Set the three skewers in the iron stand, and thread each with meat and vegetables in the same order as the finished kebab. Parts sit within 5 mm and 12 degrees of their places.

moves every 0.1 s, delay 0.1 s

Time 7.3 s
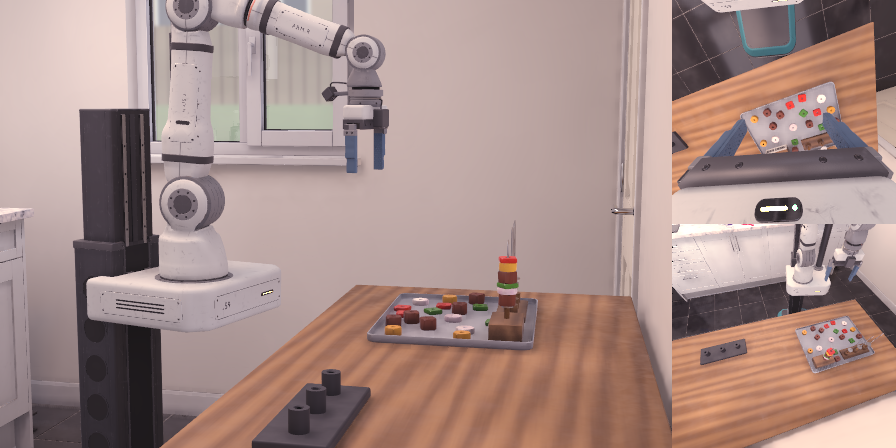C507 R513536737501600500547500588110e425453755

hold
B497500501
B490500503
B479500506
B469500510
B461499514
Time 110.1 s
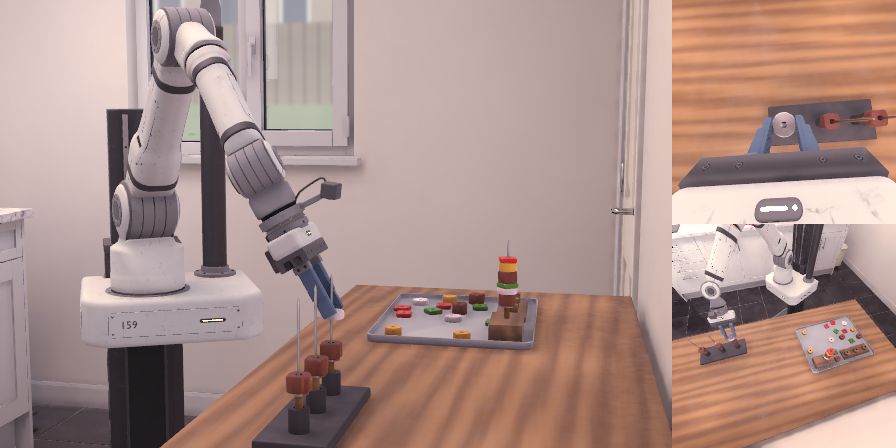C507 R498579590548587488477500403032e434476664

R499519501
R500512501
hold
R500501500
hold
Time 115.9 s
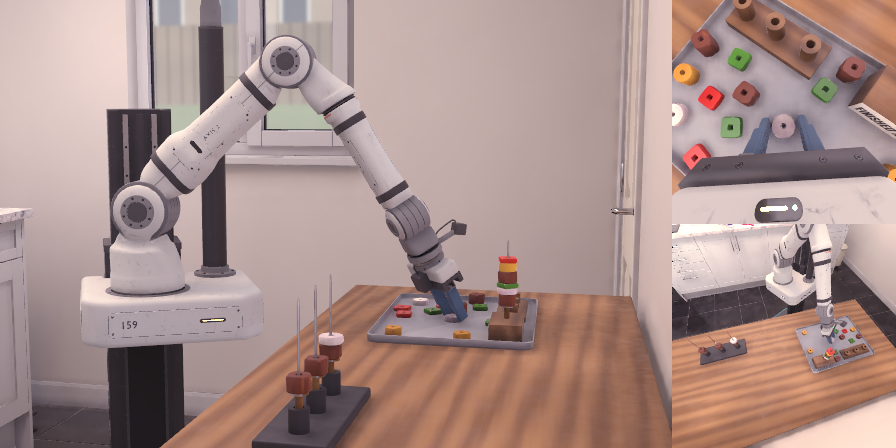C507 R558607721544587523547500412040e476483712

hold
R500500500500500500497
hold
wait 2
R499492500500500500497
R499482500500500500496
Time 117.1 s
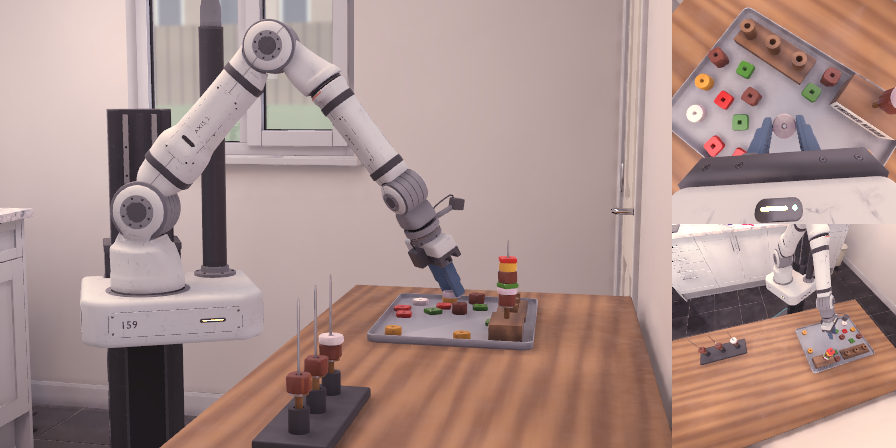C507 R555590714545587522544500410034e463472710

R476477452500507500500
R475479450500507500500
R475479450500507500500
R475479450500507501500
R476479451500507501500
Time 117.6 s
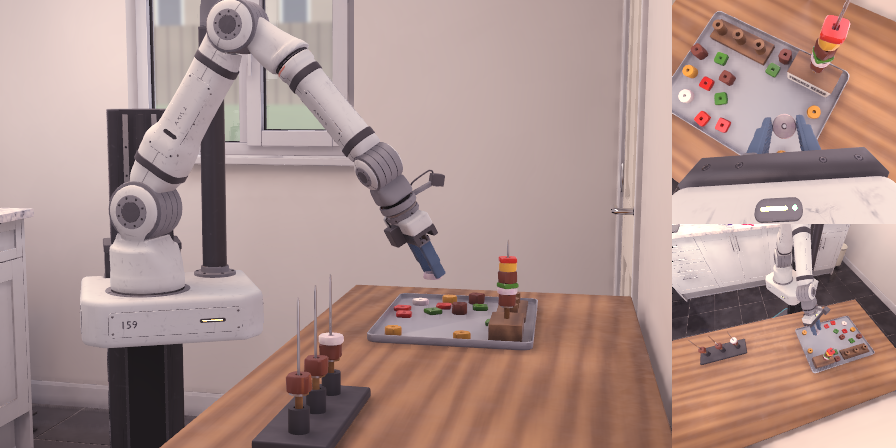C507 R542578689548586517533500406034e449465702

R476479450500507500500
R475479450500507500500
R475479450499507500500
R475479450499507500500
R475480450500507500500
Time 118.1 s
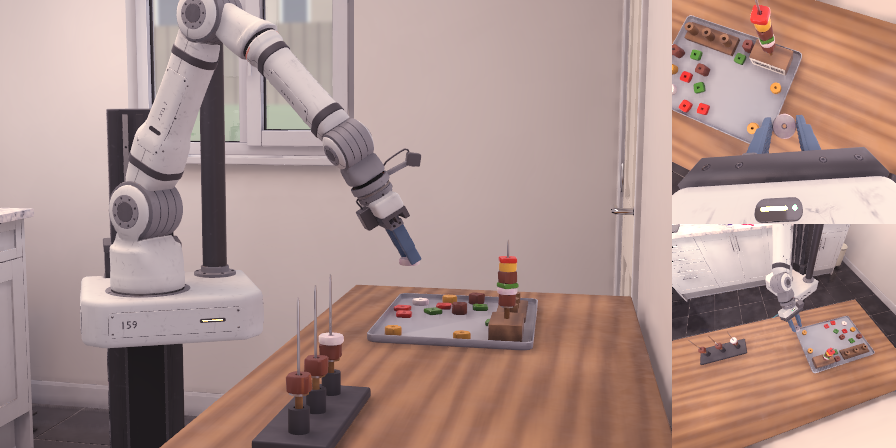C507 R529567663549586510521500402034e438461697

R475481449500508501500
R475482449500508501500
R475483449499507500500
R475485449500507500500
R474487448500507500500
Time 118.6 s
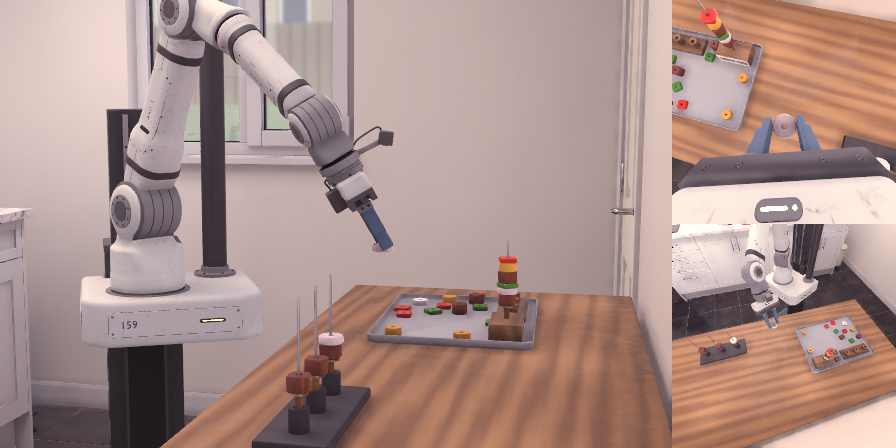C507 R516558637550586504508500400034e431461691

R474488448500507500500
R474489448499508500500
R474492447499508500500
R474494447500507500500
R474496446500507500500
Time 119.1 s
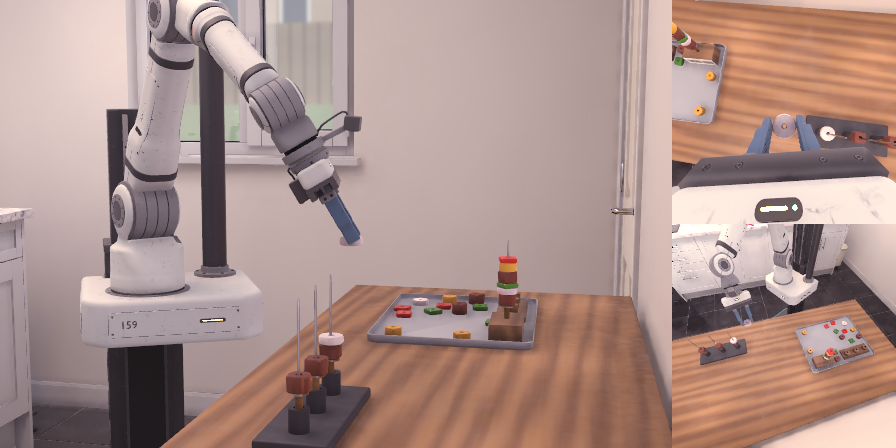C507 R503552610550586498495500400034e428464681

R473498447500508500500
R473501447499508501500
R474504448499507501500
R476506452500506500500
R479507459500506500500
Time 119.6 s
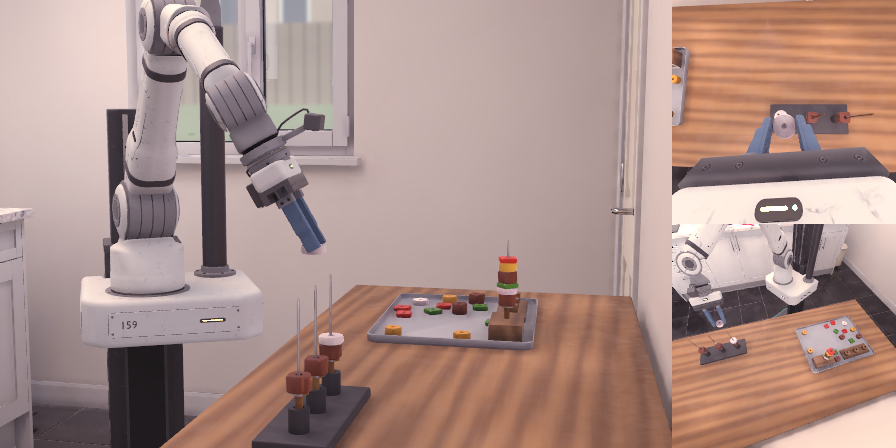C507 R490553583549587491483500401034e426472666

R485506470499505500500
R491504481499503500500
R495502491
R498501497
R500500500
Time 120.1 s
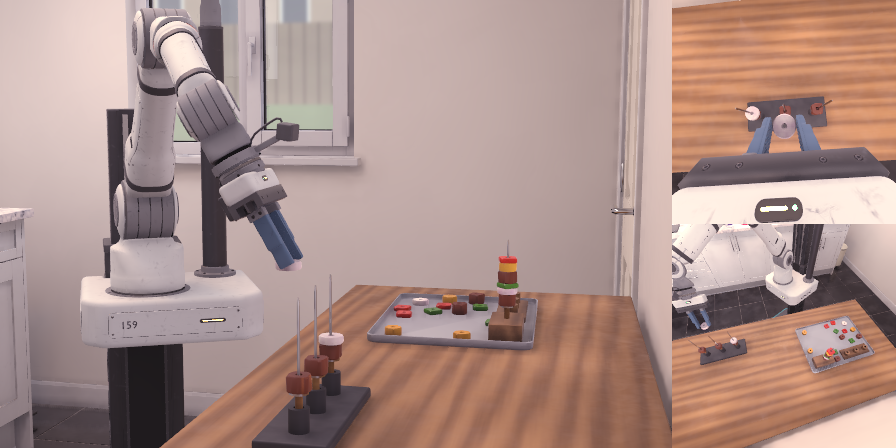C507 R484555571549587489477500403034e426475660

hold
hold
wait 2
R505500499
R511500498
R519500497
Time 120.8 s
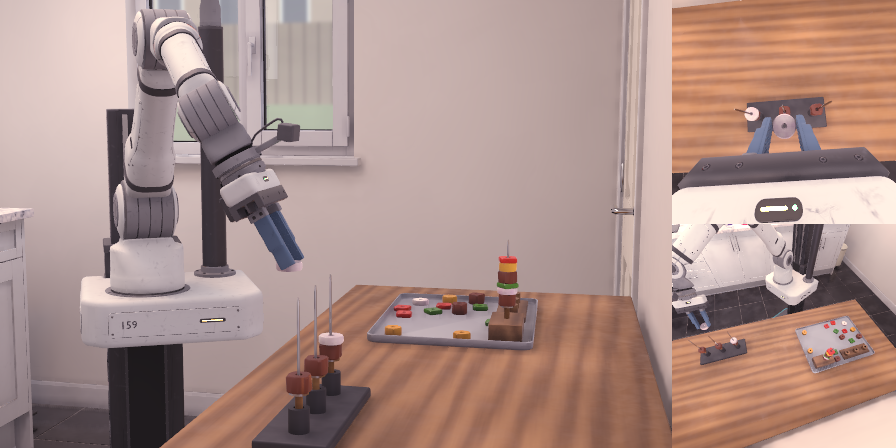C507 R486555570549587489477500403034e427476660

R522500497
R518504497
R512509498
R505512499
R501513500
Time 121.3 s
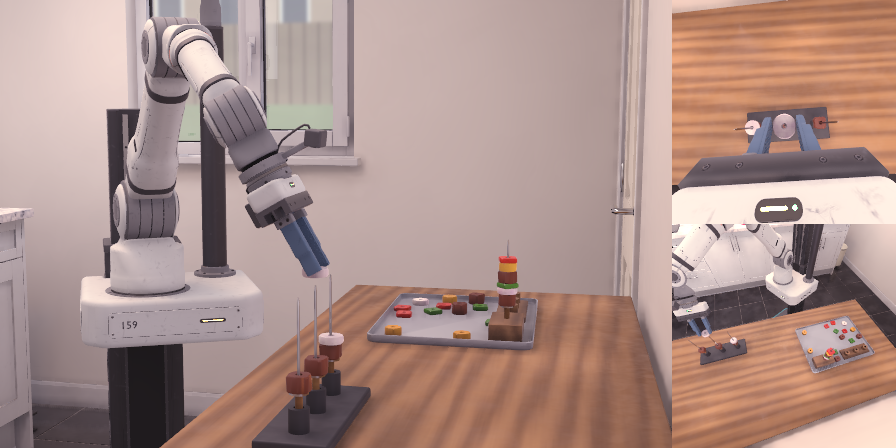C507 R494558569549587489477500403034e431480657

R500513500
R500514500
R500521500
R500528501
R500535500
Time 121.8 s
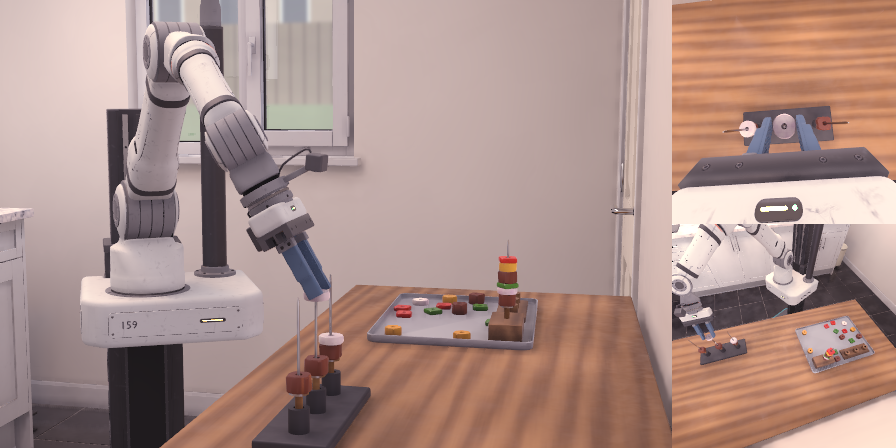C507 R494568569549587489477500403034e432482654

R500537501
R499534501
R499528500
R499519500
R500512500
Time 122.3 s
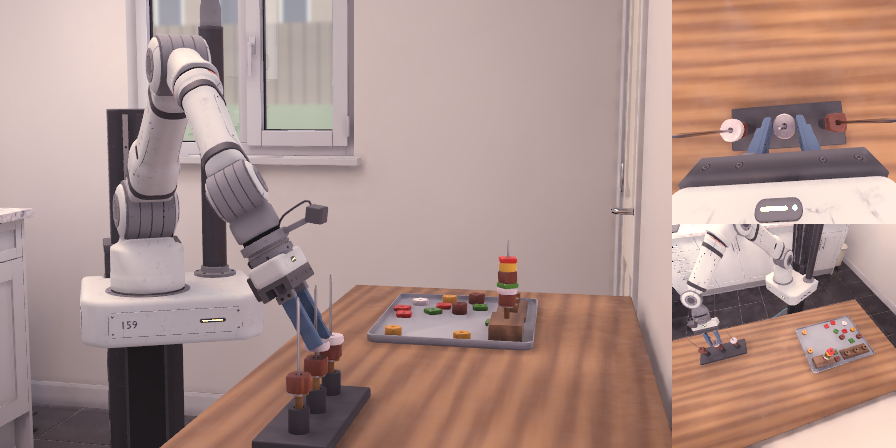C507 R494584569549587489477500403034e434488650

hold
hold
hold
R500501500500500500516
hold
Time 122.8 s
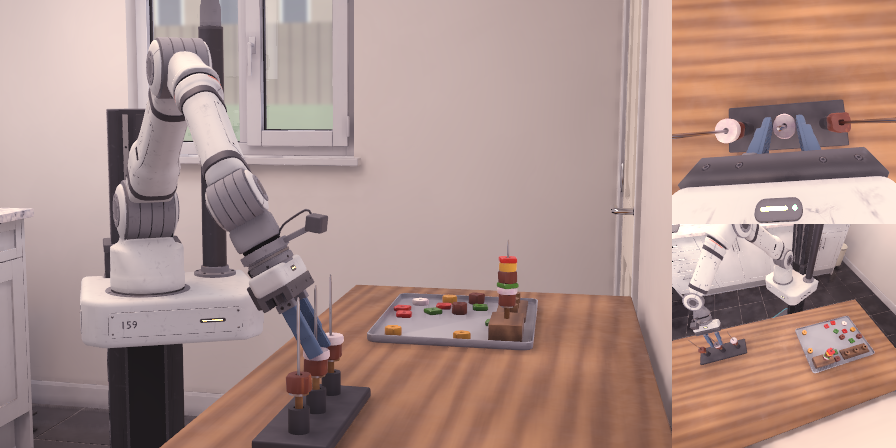C507 R494585569549587488477500403035e434488649

hold
R500499501
R499498501
R493496502
R485492504
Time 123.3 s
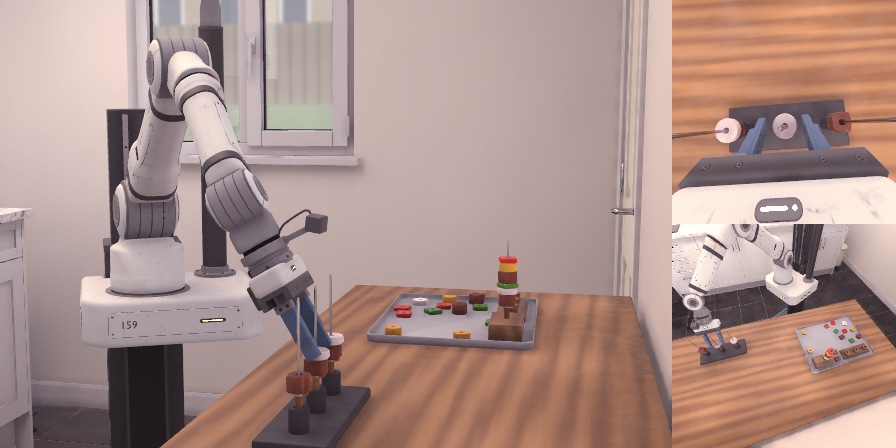C507 R493585569549587488477500403050e433487650

R474485509
R469481517500499500500
R480483533500496500500
R497488547500492500500
R512493556500490500500
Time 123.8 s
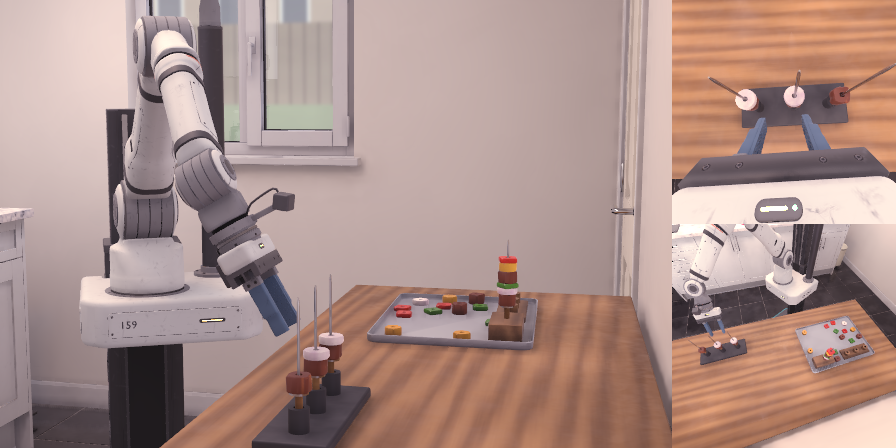C507 R483578582549586491482499402050e427476660

R518496558501490500500
R520498558501490500500
R521498557501490501500
R521497557500490500500
R520497557500490500500
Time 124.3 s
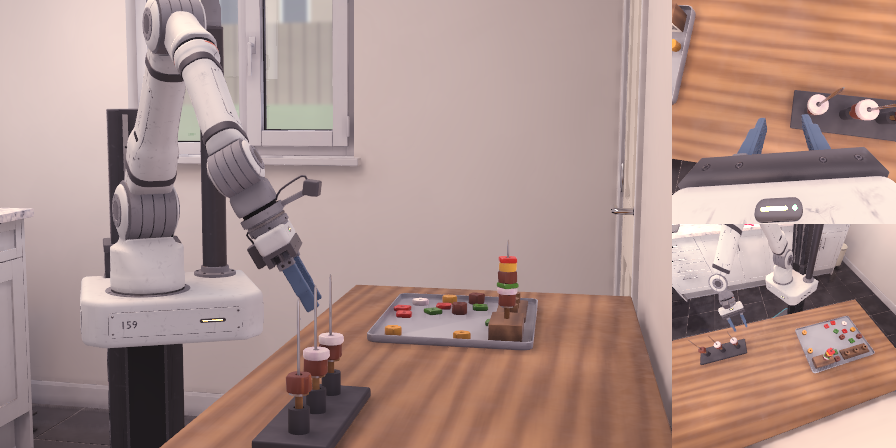C507 R493576612550587500500500400050e429467675

R519498557500490500500
R520500557501490500500
R521501557501489500500
R521501557501490500500
R520502557500490500500
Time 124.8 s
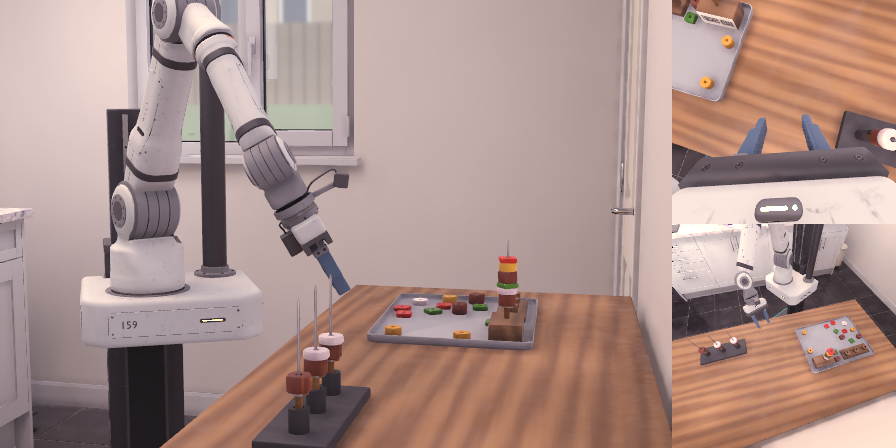C507 R503576641549587509518500402050e431462688

R519504557500490500500
R520505557501490500500
R520506556501490500500
R520506556500490500500
R519507557500490499500
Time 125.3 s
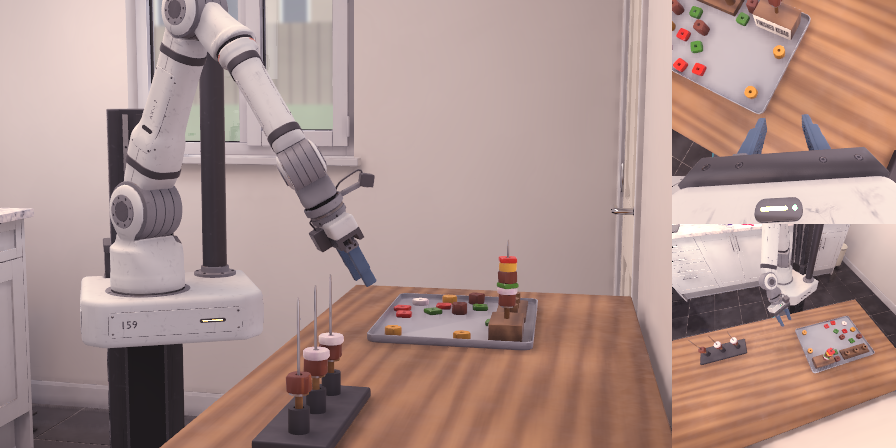C507 R513579670546587517535500406050e435460697

R519507557501490499500
R520508556501490500500
R520509555501490500500
R520509556500490500500
R519509556500490500500
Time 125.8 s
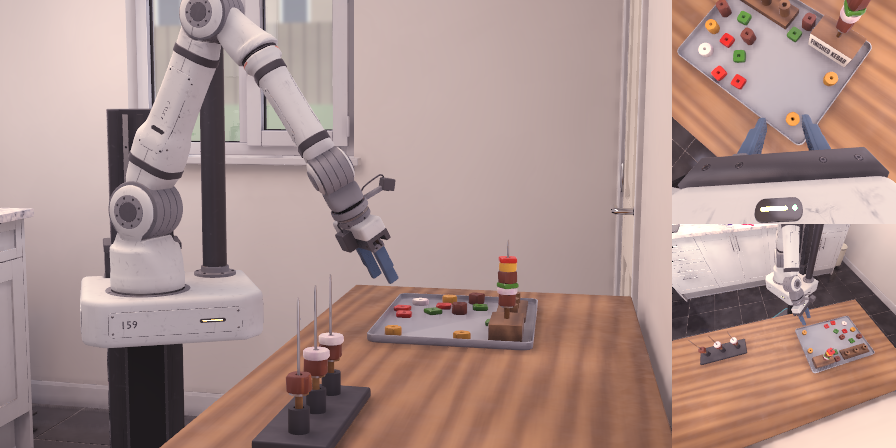C507 R523584699543587525551500414050e443462705

R519509556501490500500
R520511555501490500500
R520511555500490499500
R520511555500490499500
R520510555501490500500
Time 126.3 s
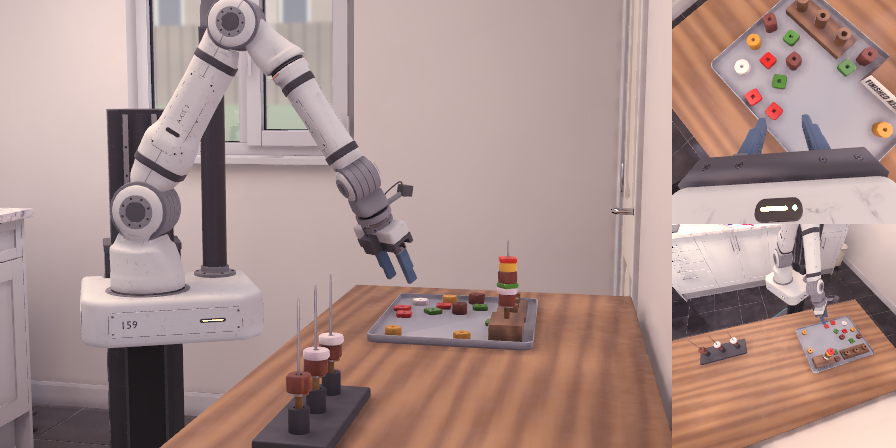C507 R533589728538587532565499424050e454466715

R520511555501490500500
R519512554500490500500
R517511550500491500500
R515509543501492500500
R512506531501494499500
